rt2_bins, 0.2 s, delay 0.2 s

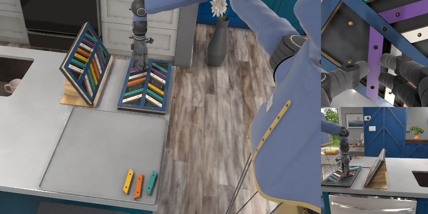R 705 -700 986, -2 1 -100, -60 80 1, 14, tips 0 -19 176, 15 17 178, -15 17 178. Base. Camera 483 885 2149, 4 -74 -67, -99 -11 6

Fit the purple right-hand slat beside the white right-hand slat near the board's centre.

0 128 128 128 128 128 128 255 128 128 128 128 128 128 128 128 128 128 128 128
